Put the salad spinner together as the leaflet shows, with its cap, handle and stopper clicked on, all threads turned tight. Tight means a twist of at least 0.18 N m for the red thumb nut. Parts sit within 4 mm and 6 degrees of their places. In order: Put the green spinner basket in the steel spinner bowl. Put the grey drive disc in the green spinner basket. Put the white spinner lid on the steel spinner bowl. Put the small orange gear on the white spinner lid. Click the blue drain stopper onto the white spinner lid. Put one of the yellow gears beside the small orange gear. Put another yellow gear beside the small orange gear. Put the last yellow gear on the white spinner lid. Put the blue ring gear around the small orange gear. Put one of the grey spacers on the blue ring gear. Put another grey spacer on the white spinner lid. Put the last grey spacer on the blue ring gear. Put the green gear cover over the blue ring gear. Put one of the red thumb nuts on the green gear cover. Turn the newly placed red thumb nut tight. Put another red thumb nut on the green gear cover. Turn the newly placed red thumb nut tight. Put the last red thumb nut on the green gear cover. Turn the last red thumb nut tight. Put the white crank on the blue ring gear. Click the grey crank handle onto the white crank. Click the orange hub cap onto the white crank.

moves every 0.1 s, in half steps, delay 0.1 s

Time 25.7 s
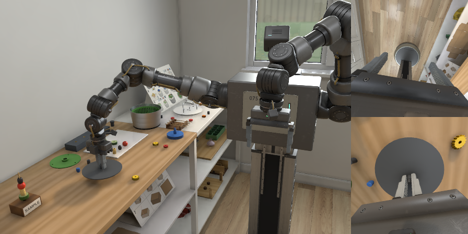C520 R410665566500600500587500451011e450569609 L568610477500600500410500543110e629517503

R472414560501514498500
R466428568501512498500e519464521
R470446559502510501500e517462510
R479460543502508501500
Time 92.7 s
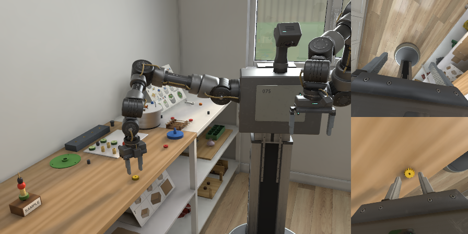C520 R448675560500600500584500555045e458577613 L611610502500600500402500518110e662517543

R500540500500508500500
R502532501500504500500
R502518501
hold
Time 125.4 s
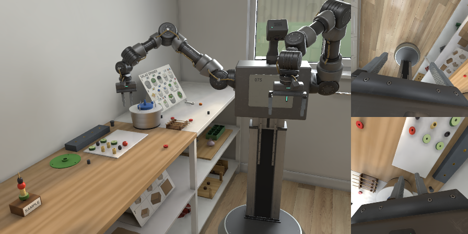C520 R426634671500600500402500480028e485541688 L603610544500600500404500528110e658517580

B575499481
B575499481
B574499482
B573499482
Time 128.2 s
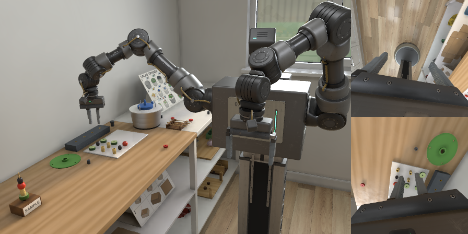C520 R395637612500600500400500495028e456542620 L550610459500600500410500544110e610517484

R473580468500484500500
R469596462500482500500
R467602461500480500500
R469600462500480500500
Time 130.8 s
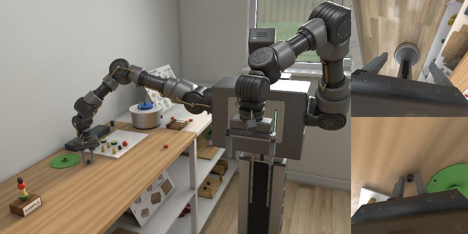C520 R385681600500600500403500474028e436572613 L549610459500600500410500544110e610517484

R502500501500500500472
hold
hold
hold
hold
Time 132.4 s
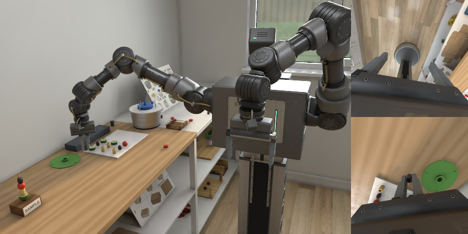C520 R385656596500600500404500473014e442555609 L549610459500600500410500544110e610517484

R493400447
R493406451500498500500
R495426461
R497448472500498500500
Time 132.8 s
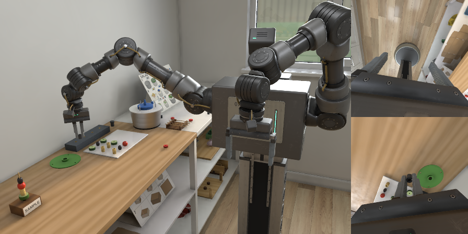C520 R383637586500600500404500472014e445545600 L549610459500600500410500544110e610517484

R498472486
hold
hold
hold
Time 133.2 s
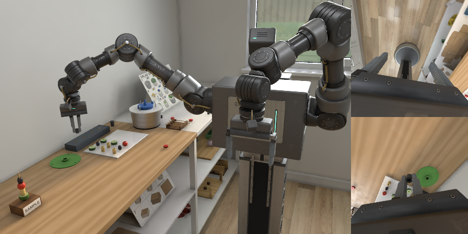C520 R383632583500600500404500471014e446543598 L549610459500600500410500544110e610517484

R500500500
B500500497
B500500490
B500500478
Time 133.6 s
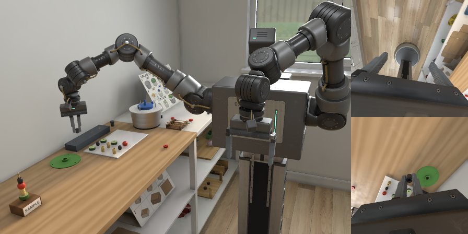C520 R383632585500600500404500472014e446544600 L548610459500600500410500545110e609517484

R500500504 B500500465
B500500454
R499500506 L498498504 B500500445
B500500437
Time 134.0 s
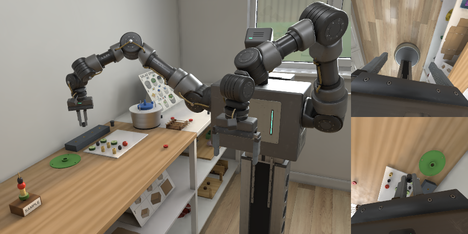C520 R387632611500600500401500484014e451544617 L535610465500600500417500555110e599517482

R501500503 L499500502 B500500429
L499500502 B500500424
B500500422
B500500419
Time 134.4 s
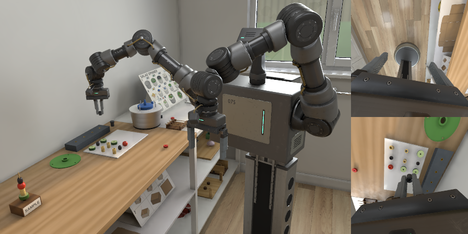C520 R401632653500600500400500506014e465544645 L514610478500600500431500572110e580517481

R502498501 B500500419
B500500422
R503498499 B500500426
B500500431
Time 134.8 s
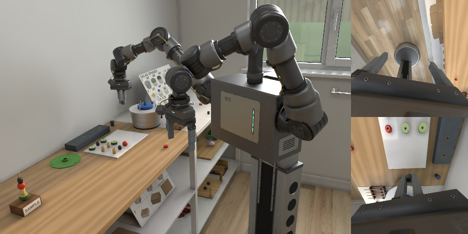C520 R426632693500600500404500528014e487544671 L496610497500600500449500586110e561517485

B500500438
L501500498 B500500448
R499500497 B500500458
R498498495 B500500469
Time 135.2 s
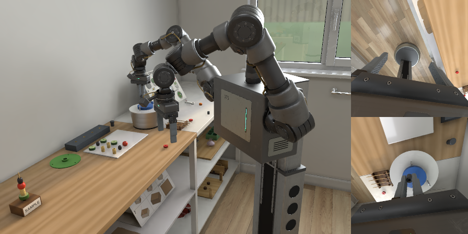C520 R448633717500600500410500543014e505544685 L486610513500600500463500593110e548517490

B500500480
R497498497 L502500496
R497498497 L502500495
hold
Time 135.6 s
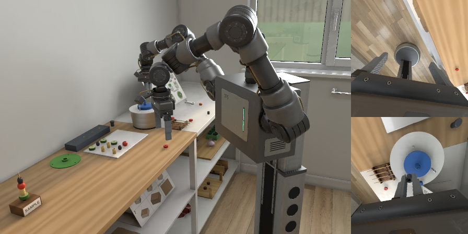C520 R453632722500600500411500547014e508544688 L484610516500600500467500594110e545517491

hold
L500500500
hold
hold
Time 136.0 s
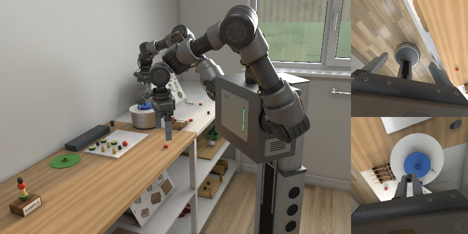C520 R453632721500600500411500546014e508544688 L484610516500600500467500594110e545517491

hold
R501500498
hold
hold
R491502491
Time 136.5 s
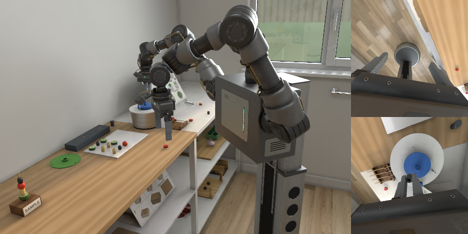C520 R453632721500600500411500546014e508544688 L484610516500600500466500594110e545517491

R478504481500498500500
R458506466
R445510456500496500500
R444522453
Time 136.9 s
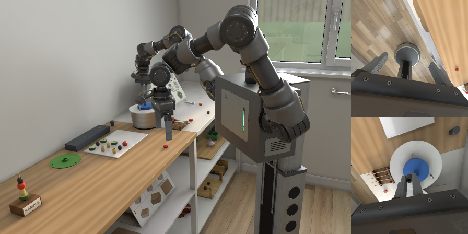C520 R446634716500600500411500545014e503544685 L484610516500600500467500594110e545517491

R454534460499496502500
R471540476499498502500
R489536491
R498524499
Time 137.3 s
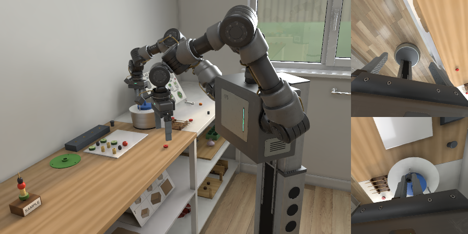C520 R440641710500600500410500544014e498548684 L484610516500600500467500594110e545517491

hold
hold
hold
hold
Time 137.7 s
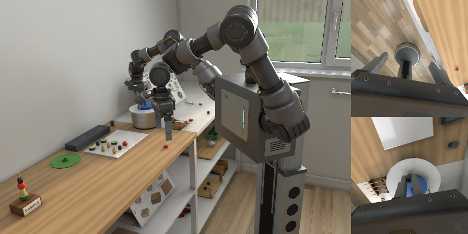C520 R440642710500600500410500544014e498549685 L484610516500600500467500594110e545517491

R502500501
R502504501
R500506500
R500508500
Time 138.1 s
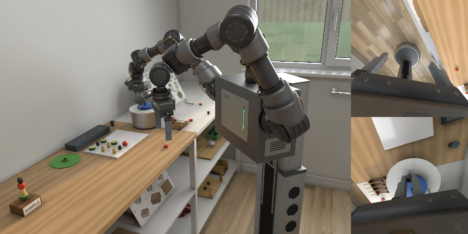C520 R440643710500600500410500544014e498549685 L484610516500600500467500594110e545517491

R500510500
R500512500
R500514500
R501512498
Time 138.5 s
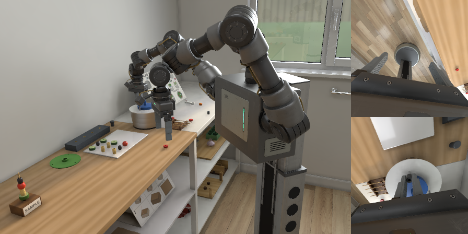C520 R440645710500600500410500544014e497551686 L484610516500600500467500594110e545517491

R501512498
R501512498
R500512500
R500512500
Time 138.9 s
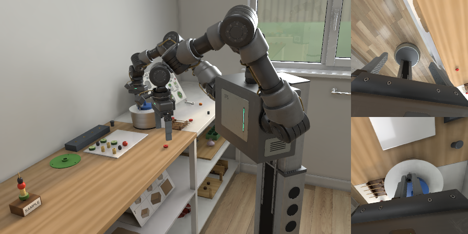C520 R440647710500600500410500544014e497552686 L484610516500600500467500594110e545517491

R500512500
R500512500
R501512498
R501512498
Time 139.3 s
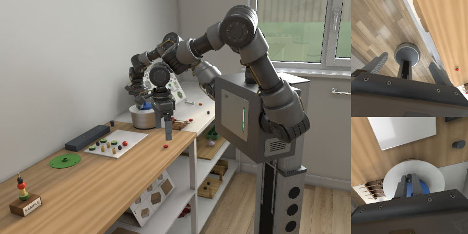C520 R440650710500600500410500544014e496553687 L484610516500600500467500594110e545517491

R503512499
R502512501
R500512500
R500508500
